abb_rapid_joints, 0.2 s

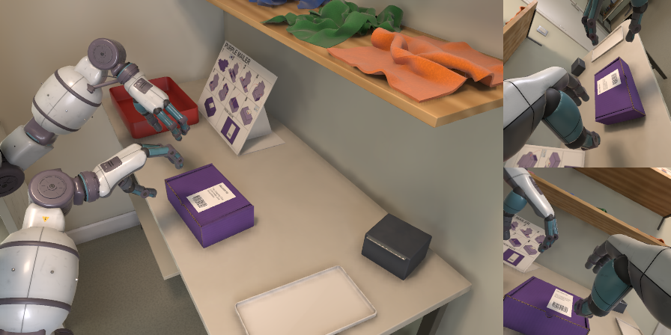R joints 9 21 -61 135 -58 -64 62, 420 89 206, 69 17 -71, 71 5 70, 74, tips 21 11 153, 30 105 155, 5 105 154. L joints 10 23 16 131 59 -92 -56, 499 293 210, 34 4 -94, -40 91 -11, 74, tips 21 -11 153, 30 -105 154, 5 -105 154. Torso joints 548. Base. Camera 264 -706 779, 36 73 -58, 89 -45 -1
T_ROB_R: MoveAbsJ [8.8,20.7,-60.8,135.2,-58.1,-64.4,61.7], vmax, fine, tool0;
T_ROB_R: g_MoveTo 74.1;
T_ROB_R: Set_thumb [21.0,10.5,153.0];
T_ROB_R: Set_index [29.6,105.0,154.9];
T_ROB_R: Set_middle [5.5,105.0,154.4];
T_ROB_L: MoveAbsJ [9.7,23.3,16.2,130.8,59.1,-91.6,-55.5], vmax, fine, tool0;
T_ROB_L: g_MoveTo 73.7;
T_ROB_L: Set_thumb [21.2,-10.8,153.0];
T_ROB_L: Set_index [29.8,-104.9,154.4];
T_ROB_L: Set_middle [5.5,-104.9,154.5];
Set_torso [548.2];
Set_base [0.0,0.0,0.0];

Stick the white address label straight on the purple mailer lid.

T_ROB_R: MoveAbsJ [8.8,20.7,-60.7,135.1,-58.0,-64.3,61.7], vmax, fine, tool0;
T_ROB_R: g_MoveTo 74.2;
T_ROB_R: Set_thumb [21.1,10.3,153.0];
T_ROB_R: Set_index [29.5,104.4,154.9];
T_ROB_R: Set_middle [5.5,104.5,154.5];
T_ROB_L: MoveAbsJ [11.6,23.5,12.3,129.3,58.2,-92.6,-54.7], vmax, fine, tool0;
T_ROB_L: g_MoveTo 63.7;
T_ROB_L: Set_thumb [21.2,-17.8,153.0];
T_ROB_L: Set_index [29.8,-98.9,154.4];
T_ROB_L: Set_middle [5.5,-99.4,154.5];
